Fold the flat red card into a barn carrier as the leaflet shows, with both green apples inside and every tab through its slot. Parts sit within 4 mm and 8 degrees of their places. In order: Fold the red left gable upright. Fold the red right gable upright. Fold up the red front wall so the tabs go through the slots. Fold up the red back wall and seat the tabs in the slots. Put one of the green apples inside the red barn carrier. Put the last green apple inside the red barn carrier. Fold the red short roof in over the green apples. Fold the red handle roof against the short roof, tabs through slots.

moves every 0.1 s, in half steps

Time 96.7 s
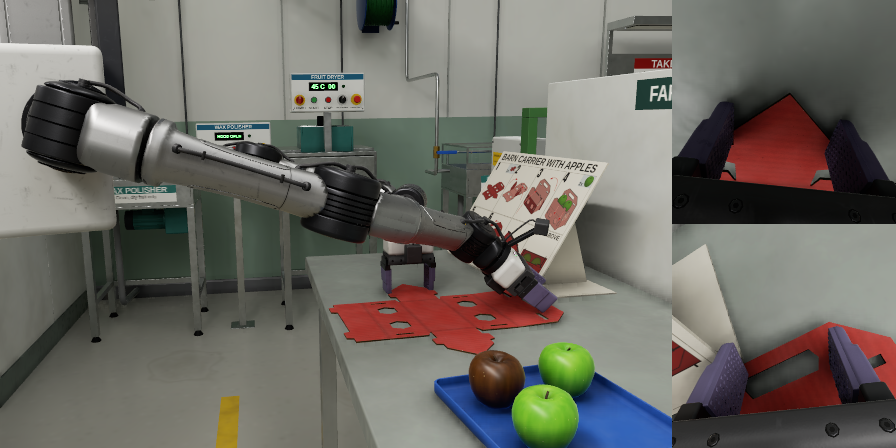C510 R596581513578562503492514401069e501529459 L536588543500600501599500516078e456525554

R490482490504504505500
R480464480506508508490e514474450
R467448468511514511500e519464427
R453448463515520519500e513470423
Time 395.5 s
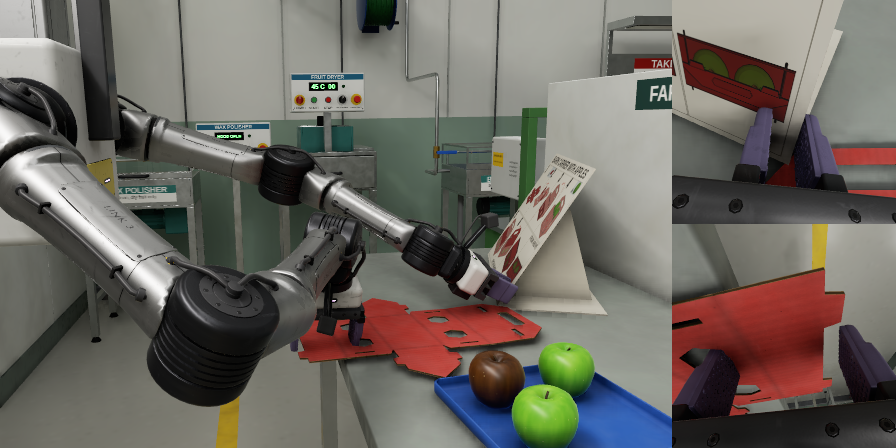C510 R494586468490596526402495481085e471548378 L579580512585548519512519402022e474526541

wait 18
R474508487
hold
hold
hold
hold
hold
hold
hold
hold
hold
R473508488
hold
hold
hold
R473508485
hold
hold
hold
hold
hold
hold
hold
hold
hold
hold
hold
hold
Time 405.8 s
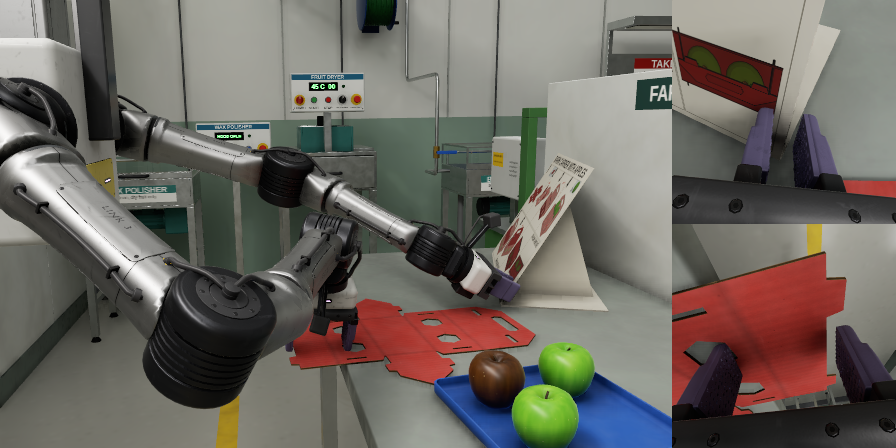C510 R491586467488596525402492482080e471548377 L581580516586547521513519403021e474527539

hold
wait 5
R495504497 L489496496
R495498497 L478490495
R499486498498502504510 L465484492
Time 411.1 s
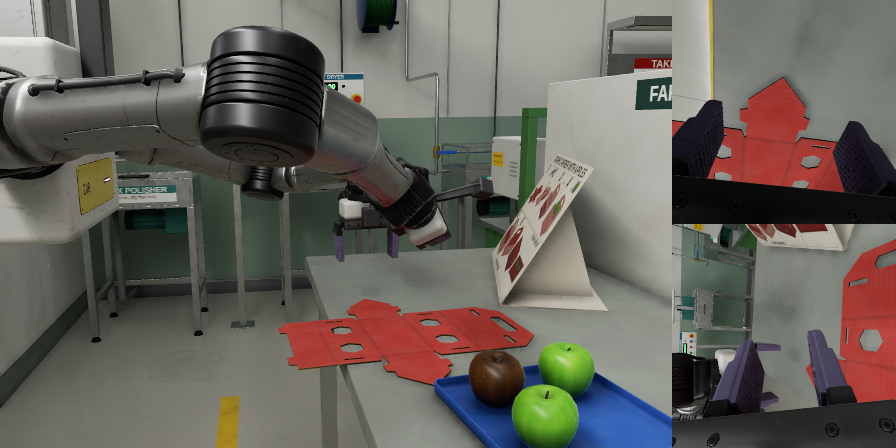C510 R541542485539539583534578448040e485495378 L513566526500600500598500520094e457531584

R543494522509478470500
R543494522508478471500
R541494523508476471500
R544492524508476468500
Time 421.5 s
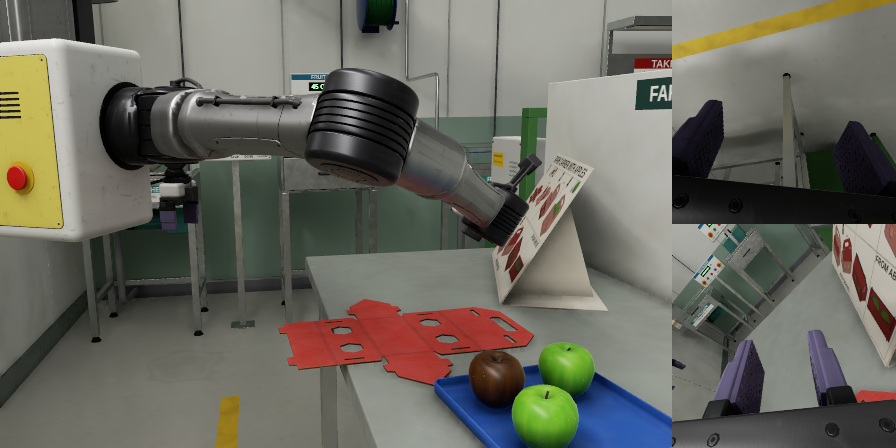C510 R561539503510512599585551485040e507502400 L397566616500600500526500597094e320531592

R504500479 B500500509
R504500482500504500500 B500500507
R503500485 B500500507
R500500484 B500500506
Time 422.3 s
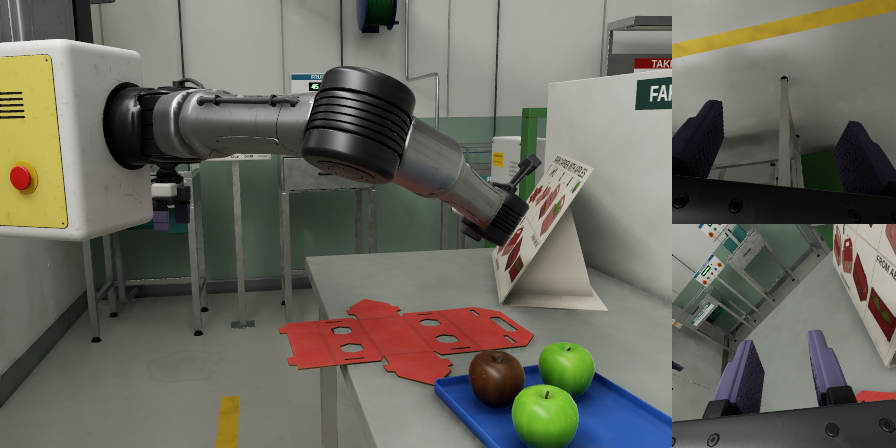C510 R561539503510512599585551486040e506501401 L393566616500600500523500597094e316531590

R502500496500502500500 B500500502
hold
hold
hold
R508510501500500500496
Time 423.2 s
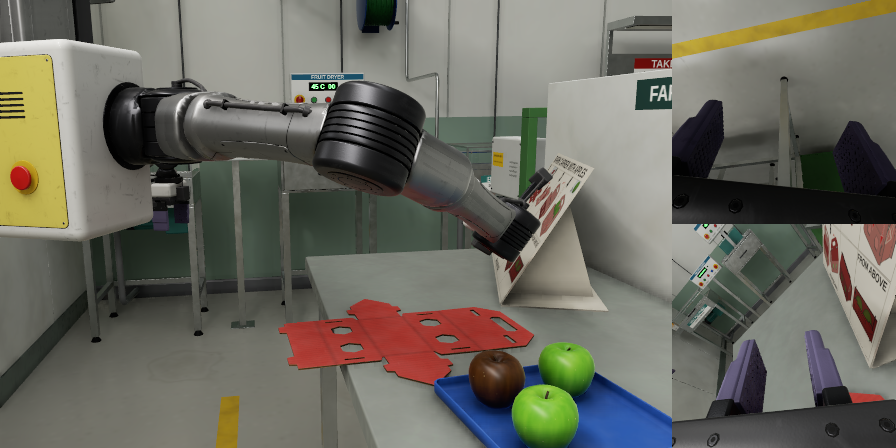C510 R567546503511512599585551485036e510505405 L392566616500600500523500597094e316531590

R545558503499502498500
R545558503499504498500
R545558503
R547558504
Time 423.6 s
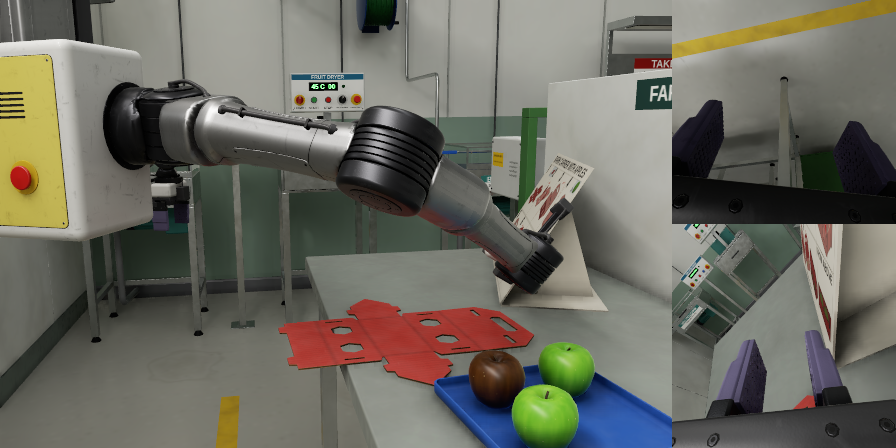C510 R577559504513512598585550483036e516512414 L392566616500600500523500597094e316531590

R543556509500504500500
R532544515
R519532518
R510516515497500500500e528468542
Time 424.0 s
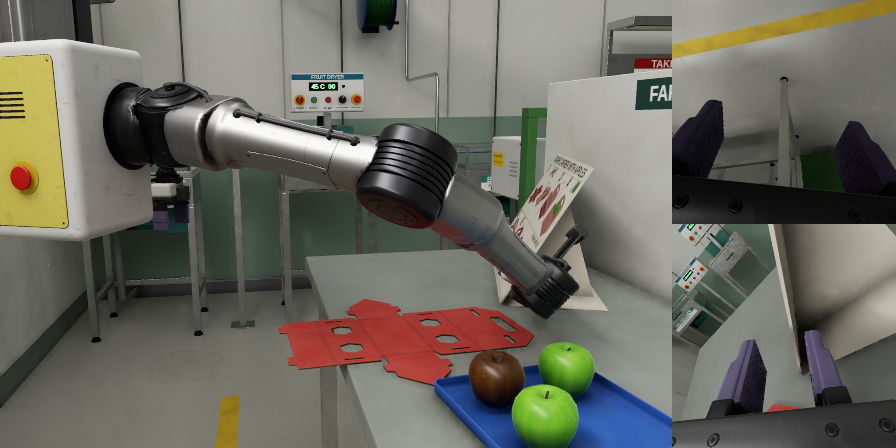C510 R584568507514511598585550482036e522517423 L392566616500600500523500597094e316531590

R503510513e539442556
R502510509e526460543
Re508486517
R497502500
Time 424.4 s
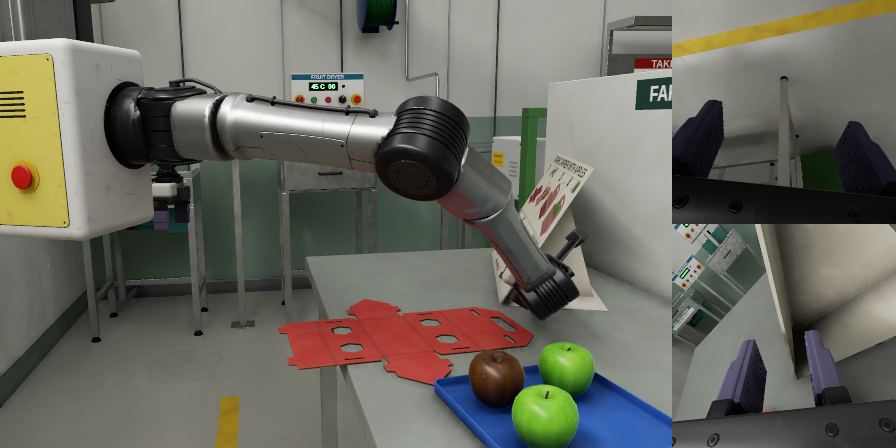C510 R585570509514513598585550482036e527509431 L392566616500600500523500597094e316531590

hold
R501500502500500500494
R502500509
R501502514
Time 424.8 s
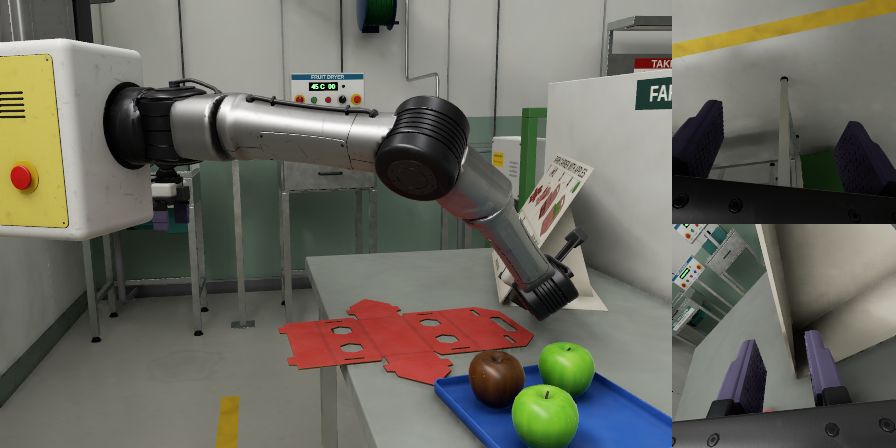C510 R585570509514513598585550482036e527509432 L392566616500600500523500597094e316531590

R503504523e514490530
R505506532e518488542
R506506536e519494544
R506506536e515496542
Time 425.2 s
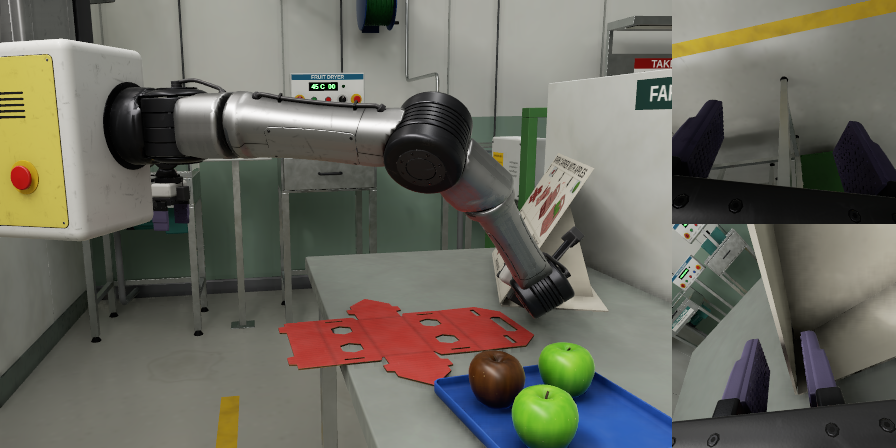C510 R586571515514513598585550482030e530507439 L392566616500600500523500597094e316532590

R506508536501502502500
R504506535
R504504528
R501504517
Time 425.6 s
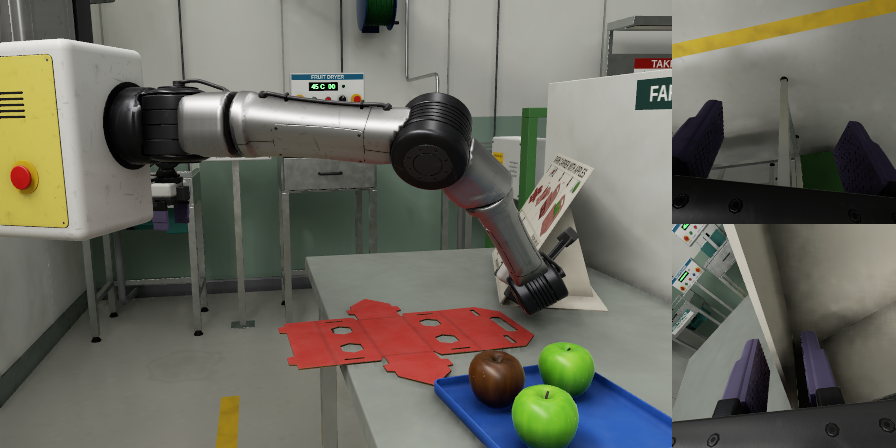C510 R587572523514512598584550481030e533507447 L392566616500600500523500597094e316531590

R501502507
hold
hold
R500500500500498500470
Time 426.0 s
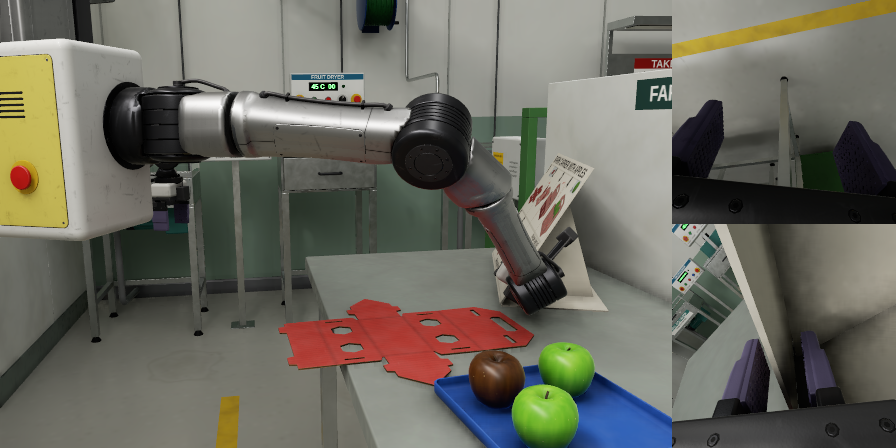C510 R587572523515512598584550481030e533507448 L392566616500600500523500597094e316531590

hold
R500500500500500500500
R500500500
hold
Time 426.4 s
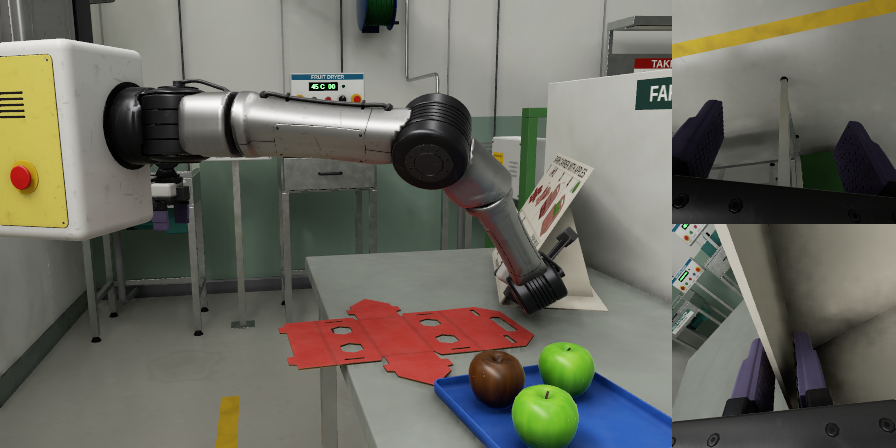C510 R587572523514512598584550482016e533507448 L392566616500600500523500597094e316531590

hold
hold
hold
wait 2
R501500502
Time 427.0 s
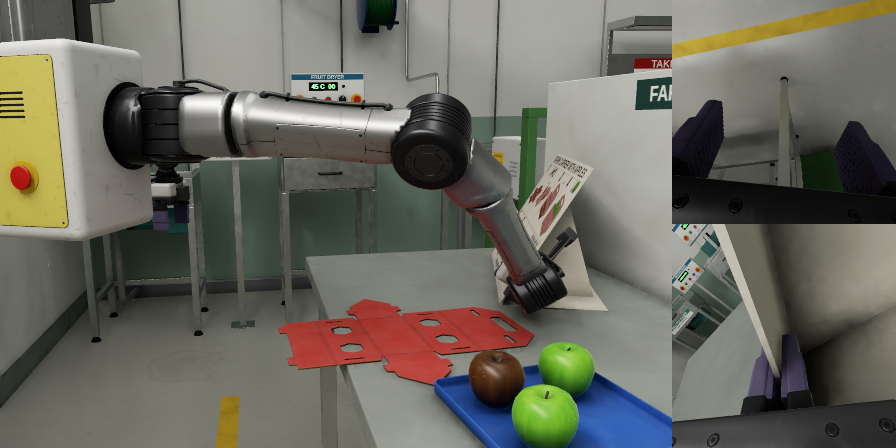C510 R587572523514512598584550482002e533507448 L392566616500600500523500597094e316531590

R504500505500498500500
R505500506500496500500
R505500509500494500500
R505500509500494500500e501508514
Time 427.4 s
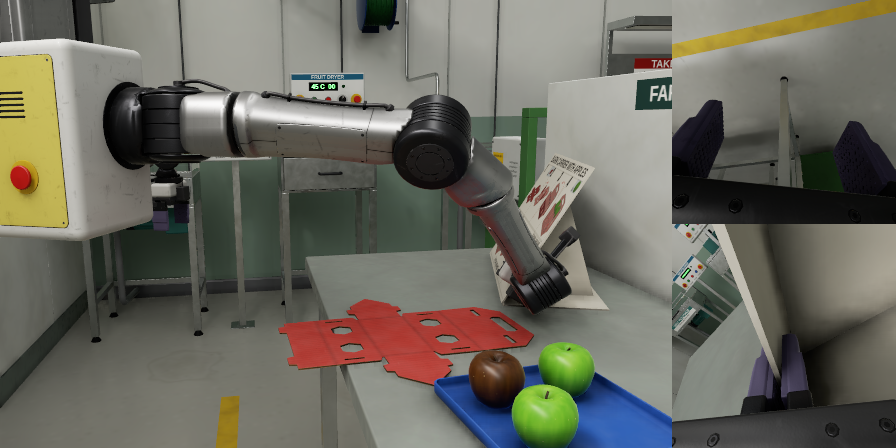C510 R588572524512512599585550483003e533507451 L392566616500600500523500597094e316531590

R506500511500494500500e502510516
R507498512500492500500e502510519
R508498514500492500500e503512523
R511500517500492500500e501516524
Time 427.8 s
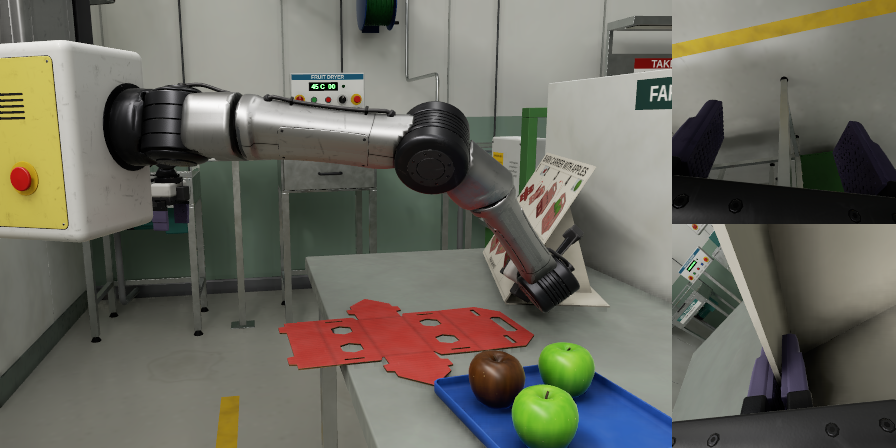C510 R589572527506512599586550489002e534509455 L392566616500600500523500597094e316532590

R512500516500492500500e504516530
R512500516500490500500e500516533
R511498517500490500500
R510500515500490500500
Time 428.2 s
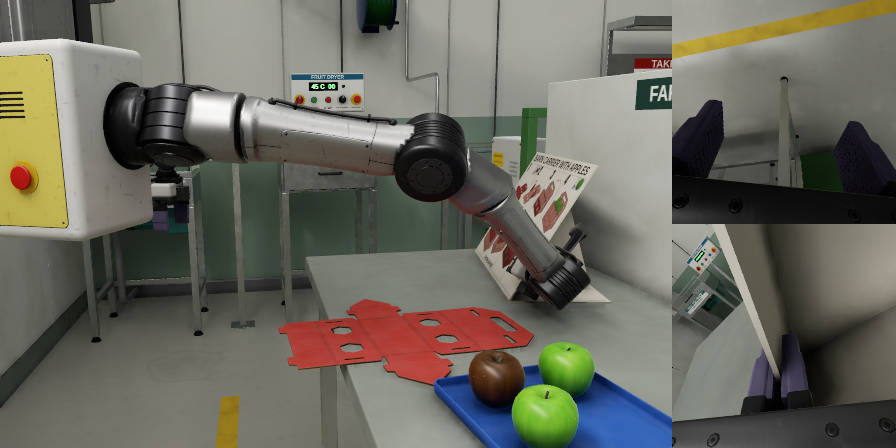C510 R592572531499512599586550495003e534513461 L392566616500600500523500597094e316531590

R508500514500492500500
R509500511500494500500
R509500511500494500500
R507500509500494500500
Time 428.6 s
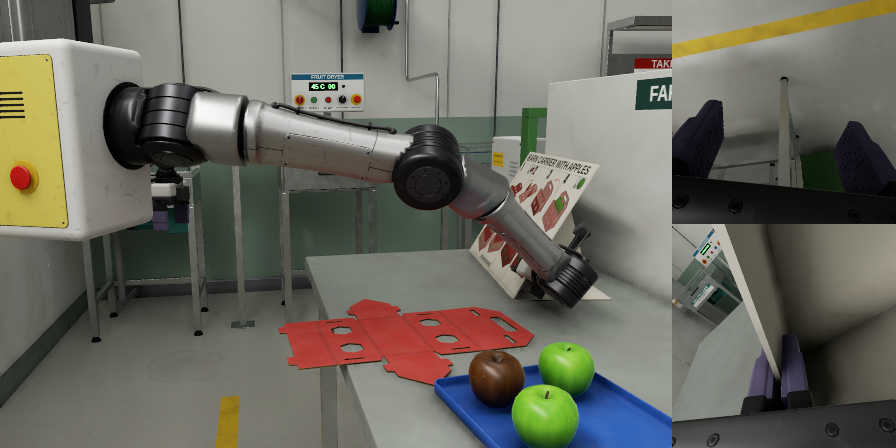C510 R594573533494512599586550499002e534517467 L392566616500600500523500597094e316531590

R503500508500496500500
R502500506500496500500
R504500505
R501500504
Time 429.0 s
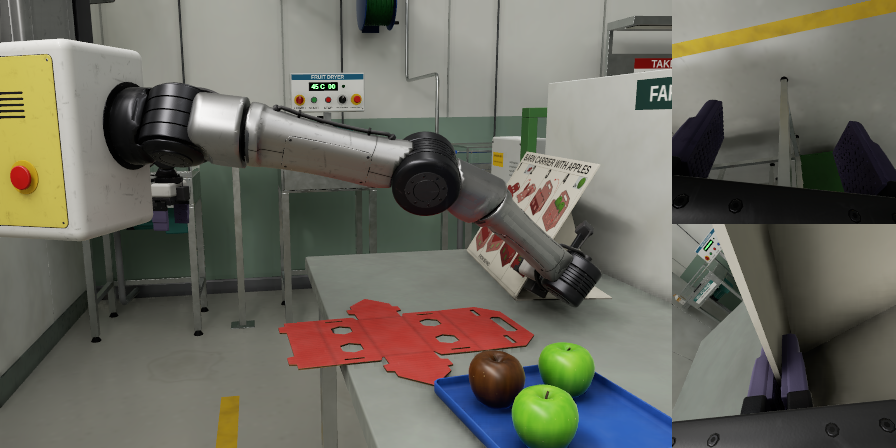C510 R594573534492512599586550501003e533520471 L392566616500600500523500597094e316531590

R500500503500498500500
hold
hold
R498500501500500500523
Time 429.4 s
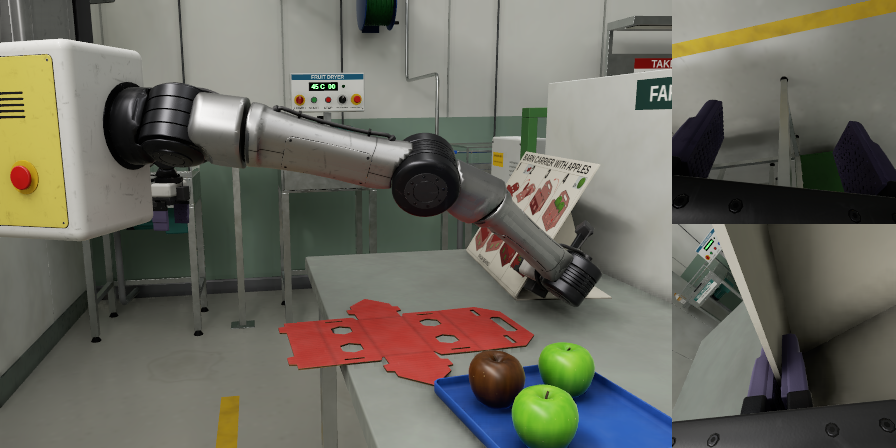C510 R594573534491512599586550501003e533520471 L392566616500600500523500597094e316531590

hold
hold
hold
hold
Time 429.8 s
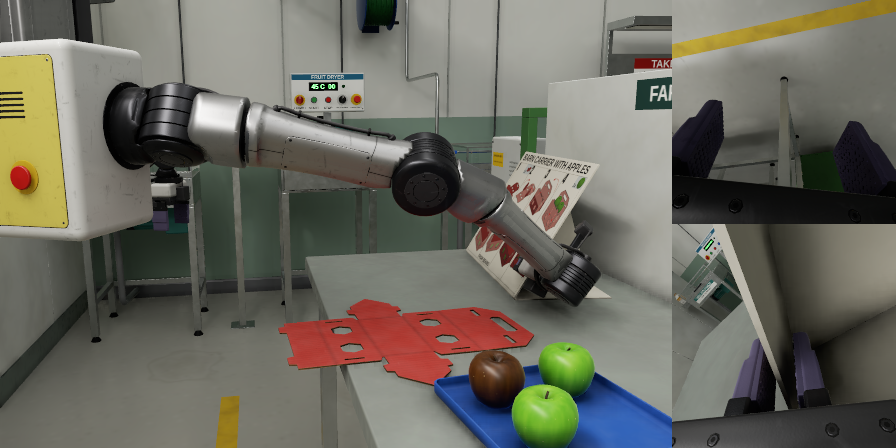C510 R594573535492512599586550501023e533520471 L392566616500600500523500597094e316531590

hold
R500500497
R502498486
R503496475
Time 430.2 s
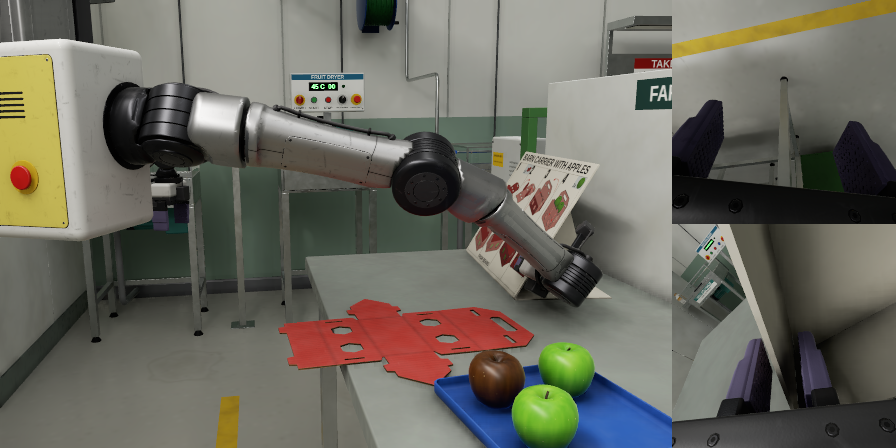C510 R594572533492512599586550501026e533520470 L392566616500600500523500597094e316531590

R504494456
R502492445498500501500
R496486440498508507500
R482476445496514514500
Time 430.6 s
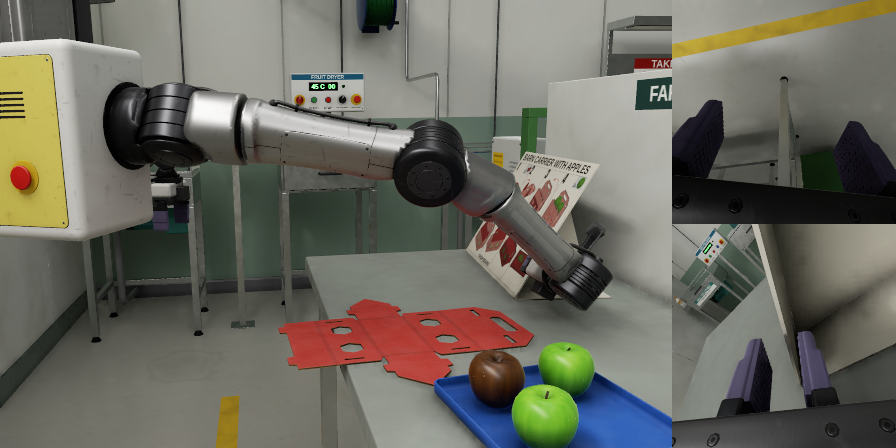C510 R594570522495513599585553497026e534515462 L392566616500600500523500597094e316531590

R470468455492520519500
R462464464490524520500
R456464471490528523500e468440388 Le500500500
R458466472490528523500
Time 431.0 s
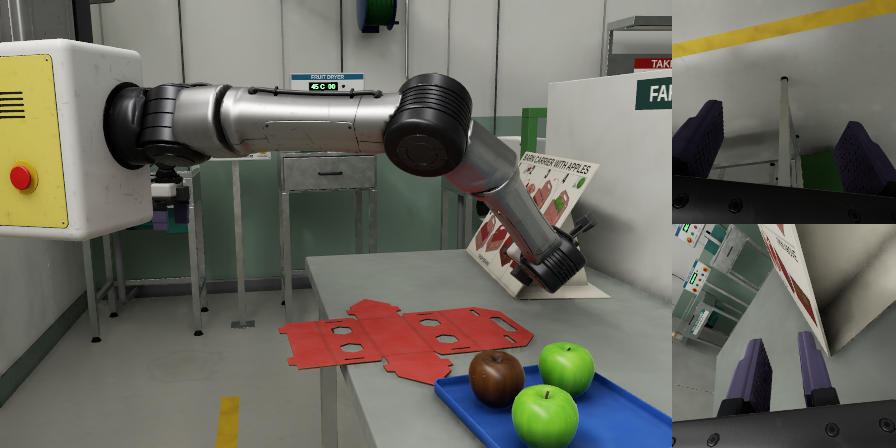C510 R586563514511520597573565478026e530502437 L392566616500600500523500597094e316531590

R463470473489526524500
R466474473491526525540
R466480470490528526540
R464486467488530527540
